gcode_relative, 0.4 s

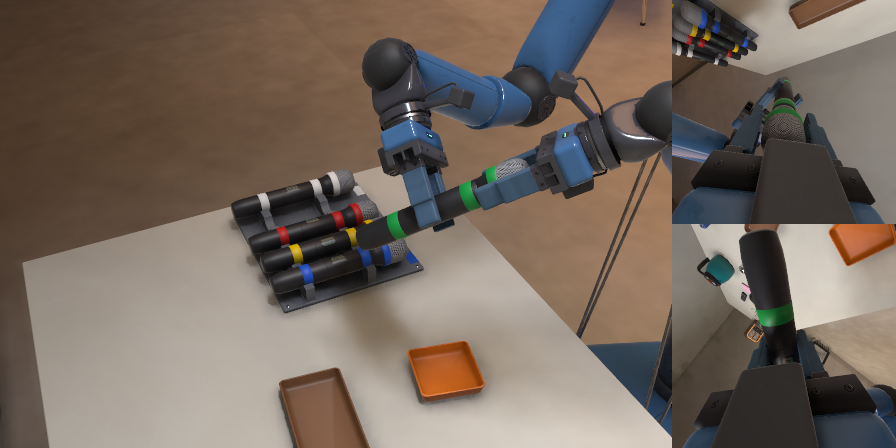R 631 -3 292, 21 77 -60, -72 -29 -63, 38. L 574 35 340, 66 -56 -50, 73 64 24, 58. Base. Camera 1148 652 916, -39 -70 -60, -85 52 -5

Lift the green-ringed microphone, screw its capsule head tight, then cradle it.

T1 G91 G1 X0.0 Y0.0 Z0.0 A0.0 B0.0 C0.0 S28.7
T2 G91 G1 X-0.4 Y0.3 Z-0.4 A-6.2 B6.0 C5.1 S36.3
